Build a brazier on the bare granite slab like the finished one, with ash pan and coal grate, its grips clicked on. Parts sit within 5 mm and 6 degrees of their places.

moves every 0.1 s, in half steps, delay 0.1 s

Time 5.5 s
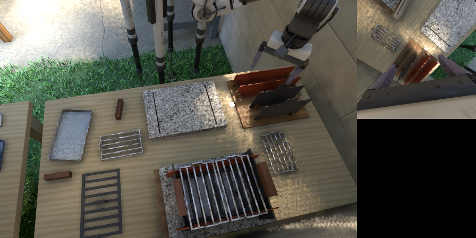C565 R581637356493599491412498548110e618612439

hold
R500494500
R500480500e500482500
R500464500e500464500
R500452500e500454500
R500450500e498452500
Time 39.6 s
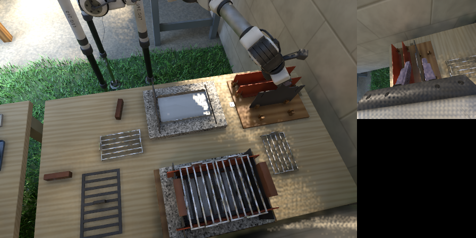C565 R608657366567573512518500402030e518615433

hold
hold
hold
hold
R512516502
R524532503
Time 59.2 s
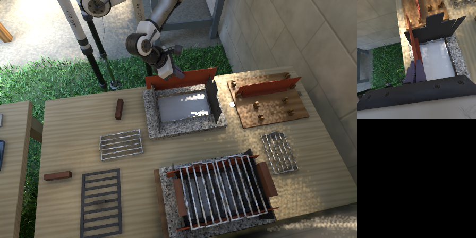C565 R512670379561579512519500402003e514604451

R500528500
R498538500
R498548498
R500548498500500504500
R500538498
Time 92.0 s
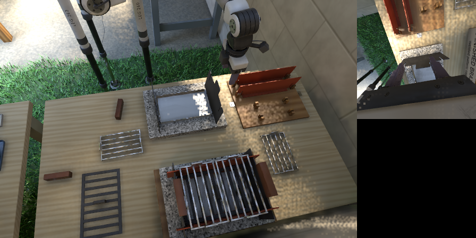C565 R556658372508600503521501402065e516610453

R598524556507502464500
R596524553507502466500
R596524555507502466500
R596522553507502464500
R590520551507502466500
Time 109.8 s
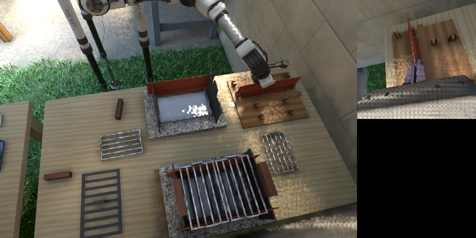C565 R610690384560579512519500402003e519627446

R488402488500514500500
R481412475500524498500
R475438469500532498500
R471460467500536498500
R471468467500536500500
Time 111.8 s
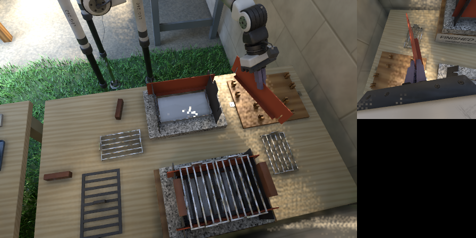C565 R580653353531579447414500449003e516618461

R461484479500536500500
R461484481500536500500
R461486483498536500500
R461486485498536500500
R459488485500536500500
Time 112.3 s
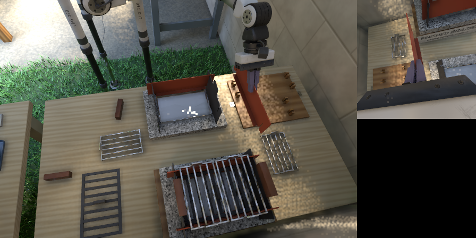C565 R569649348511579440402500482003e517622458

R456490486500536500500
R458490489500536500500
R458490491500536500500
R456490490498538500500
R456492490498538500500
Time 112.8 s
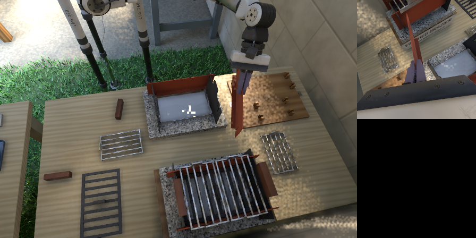C565 R558647344489579440402500517003e518624453

R456494492500536500500
R454494494500536500500
R454494496500536500500
R456496496500536500500
R454496496500536502500
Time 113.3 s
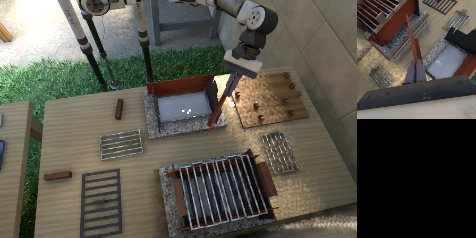C565 R545646342469579447414500551003e519626447

R454496498500536502500
R456496498500536500500
R456496500500536500500
R456496498498536500500
R456496498498536500500
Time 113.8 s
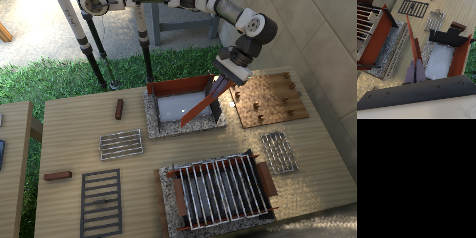C565 R533646341452579461436499577003e520627439

R456496500500538502500
R458500501500538502500
R460508501500536500500
R460524501500532500500e499500480
R466536501500528500500e498496490
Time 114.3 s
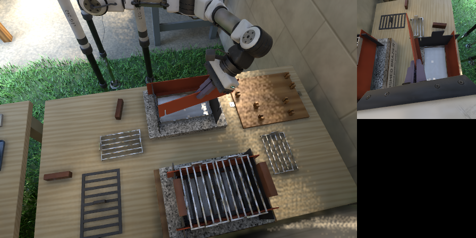C565 R522647341442579480467500594003e519628431

R480538501500518500500e500504492
R492534500500508500500e500512498
R498522502e500510504
hold
hold
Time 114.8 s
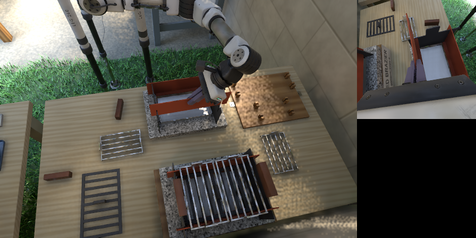C565 R516657341439579489481500598003e519630430

hold
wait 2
R500498500
R500504498
R500508498500500502500
R500508500
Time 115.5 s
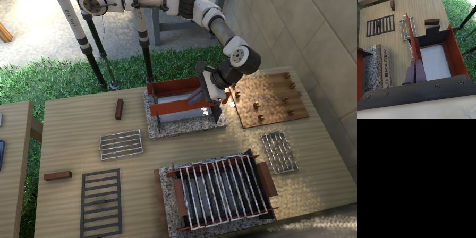C565 R516657341439579489481500598003e519630430

R500508500
R500508500
R500508500
R500508502
R500508502
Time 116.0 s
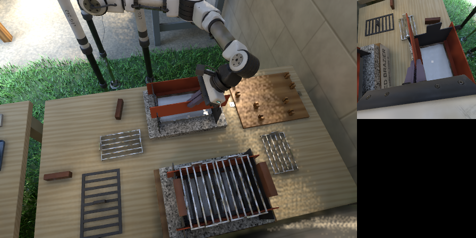C565 R516660341439578489481500598003e519632430

R500506502
R500508500
R502508500
R502508500
R500508500
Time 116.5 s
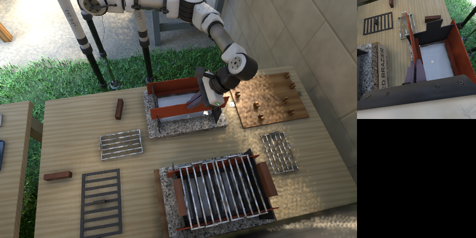C565 R516664341439578489481500598003e519633430

R500508500
R500508502
R500506502
R500506500
R500508500
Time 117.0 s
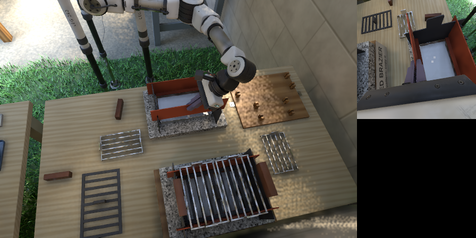C565 R516667341439578489481500598003e519635430

R500508500
R500508502
R500508502
R500508502
R500508500
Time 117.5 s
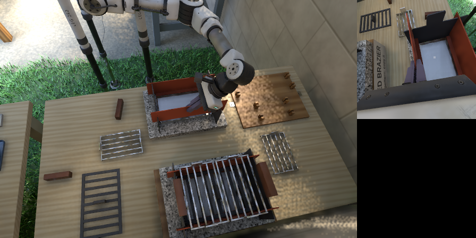C565 R516670341439578489481500598003e519637431

R500508500
R500508500
R502508502
R502508502
R500508500
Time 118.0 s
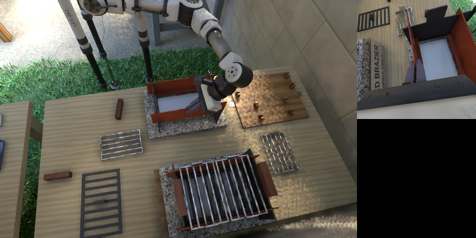C565 R516673341439578489481500598003e519638431

R500506500
R500506500
R500508500
R500508500
R500508502
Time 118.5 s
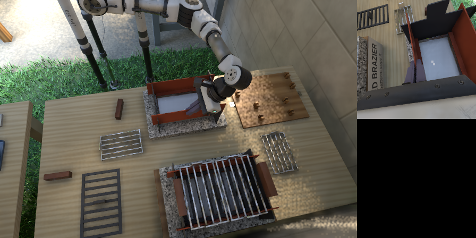C565 R516676341439578489481500598003e519640431

R500508502
R500508500
R502508500
R500504502
R500502502
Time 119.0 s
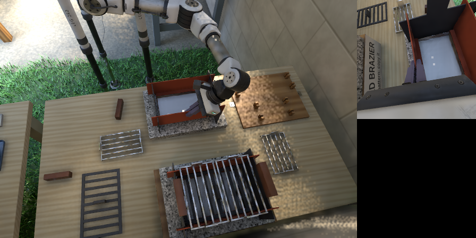C565 R516679341439578489481500598003e518642431

hold
hold
R500498500500500500500
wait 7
R500500500500500500533
hold
hold
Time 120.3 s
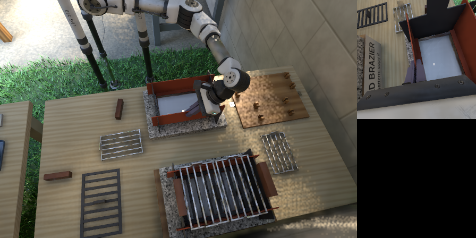C565 R516679341438578488481500598003e518642431

hold
hold
hold
hold
R500484500
R498460500502500498500
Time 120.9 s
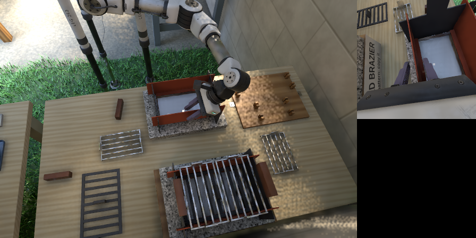C565 R516679341438578488481500598036e518642431

R484440491
R463430479500502496500
R437444466500502494500
R418470455502500492500
R408490449502500490500
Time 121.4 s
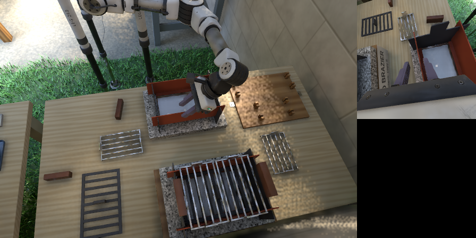C565 R509665337441580490482500598036e519634428

R404496447500502490500
R404498447500502490500
R406500445500500490500
R410504441500500490500
R414508437502500490500
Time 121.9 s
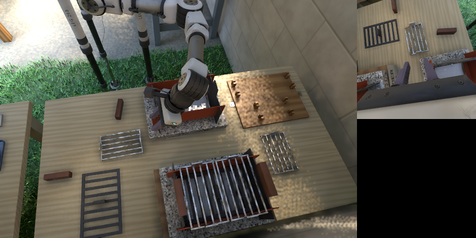C565 R483664323449586492483500599036e517630416

R418514431502500490500
R421518427500502490500e465480419
R427524421500502490500
R433528420500500490500
R439534418500500490500
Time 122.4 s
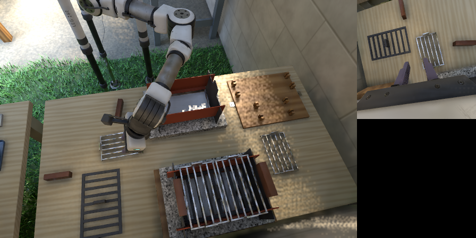C565 R461668304458590494484499599036e508626394

R443538416500500490500
R445540414500500490500
R447540412500500490500
R451540416500502490500
R455538422500502490500
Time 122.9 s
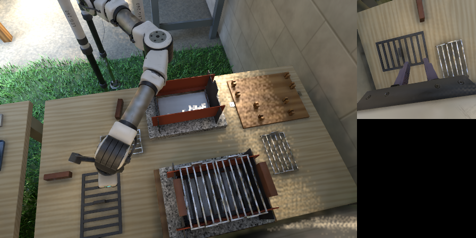C565 R445678280466594495484499599036e489627370

R464532437500500492500
R474524453500500494500
R487514474
hold
R502500498
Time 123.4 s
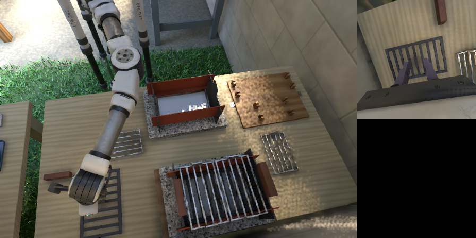C565 R436685265471596497485499599036e468629356

hold
hold
R502514498
R504534496498498500500
R504550496
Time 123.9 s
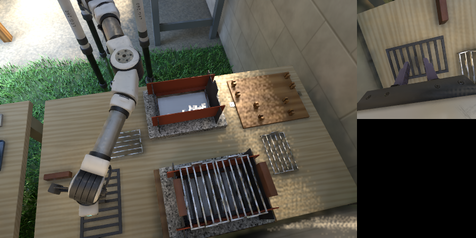C565 R436686265471596496485499599036e468630356

R504556496
R502550496
R500542498
R498534498
R496532500
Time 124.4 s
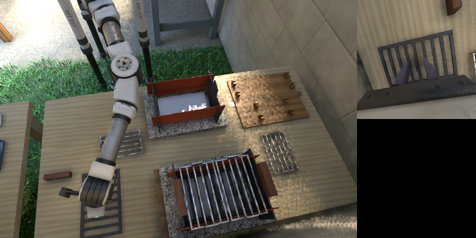C565 R437699264471596496484500599036e466636356

R496522500
hold
hold
hold
hold
R500500500498500500464
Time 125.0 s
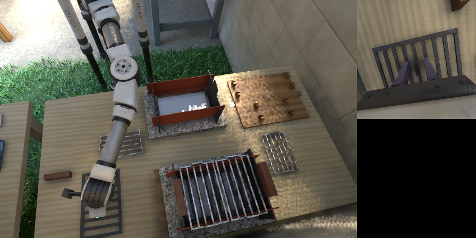C565 R436704264471596495484500599036e465639356

hold
R502500500500500500500
hold
hold
hold
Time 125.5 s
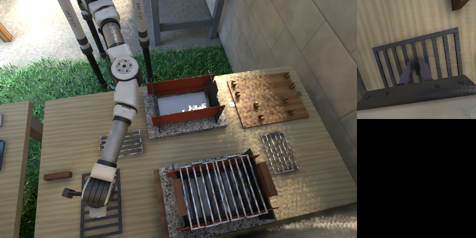C565 R436704264471596495484501599013e466639356

hold
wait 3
R500476500
R502448504500498500500
R511420522498490500500
R522408545498482500500
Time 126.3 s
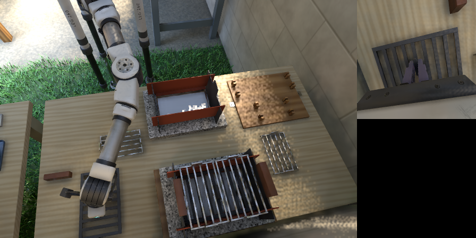C565 R436699264471596495484500599009e467636356

R534416565500474502500
R539432579500468502500
R543442588500464502500
R543440590502464502500
R543440588502464502500
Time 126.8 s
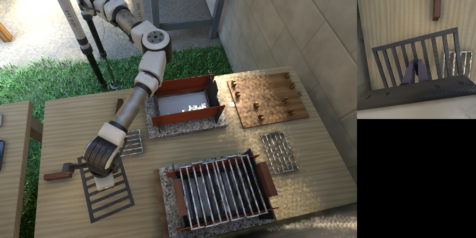C565 R445681282474596487459501591009e493625374

R545442588500464500500
R549444588500464500500
R553444588500464502500
R557450586500462502500
R561454582500462502500
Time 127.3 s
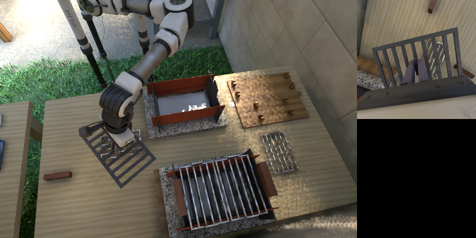C565 R458666306479596479431501572009e509613399

R565458580500462500500
R569462578500462500500
R575466575500462500500
R580468571500462502500
R582472569500462502500
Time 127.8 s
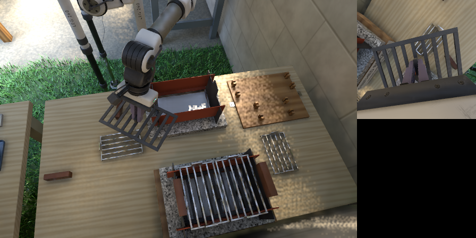C565 R475657327488596473410501543009e515604427

R584478569500460500500
R586480567500460500500
R588480565500462500500
R588482565500462500500
R584488563500464500500
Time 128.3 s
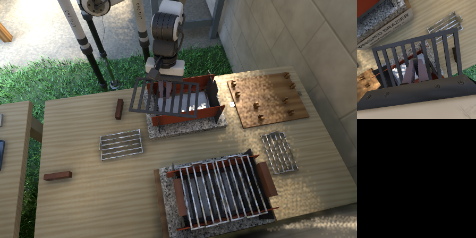C565 R498652346498595470400500507009e514601452

R570508555500470500500
R553530542500476500500
R529540523500486500500
R512538508
R502522502
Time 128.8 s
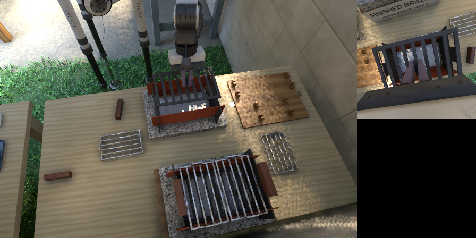C565 R515657358505595471402500482009e511602465

hold
hold
hold
hold
R498504500502498500500
R496514500
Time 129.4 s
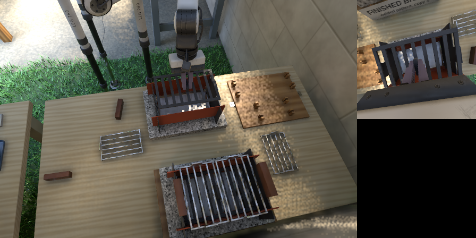C565 R515660358505596471402500482009e511604465

R496526502
R498534502
R500536502
R500536500
R500538500
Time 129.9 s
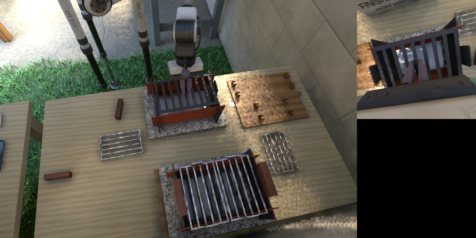C565 R515669358506596472402500481009e512607465

R498540502
R500540502502500500500
R500540502
R498540502
R498540502
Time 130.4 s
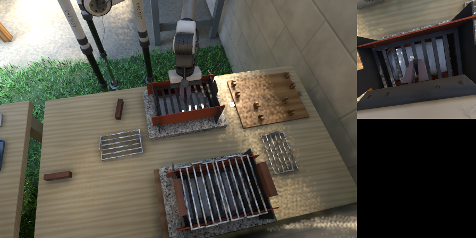C565 R515681358505596473402500481009e514612464

R500532500
R500522500
R498516502
R498512502
R500506500
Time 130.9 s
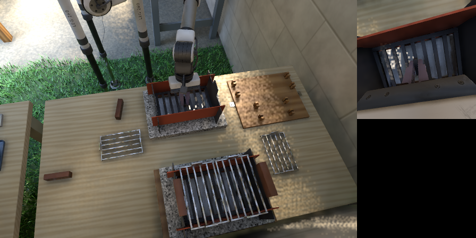C565 R514689358505596472402500481009e515616463

hold
hold
R500496500
hold
hold
hold
R500500500500500500519
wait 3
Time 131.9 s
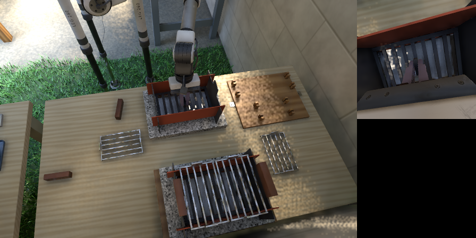C565 R514690358505596472402500481012e515617463

hold
hold
R500492502
R500470502
R500444500
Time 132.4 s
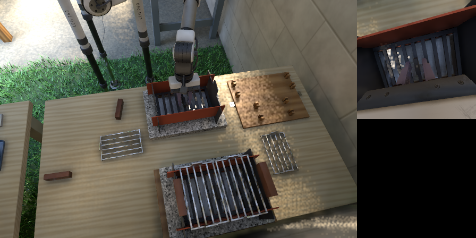C565 R514688358505596472402500481028e515616463

R500416498
R494406490498494500500
R479416471496482498500
R466438455494472496500
R458466444492466496500
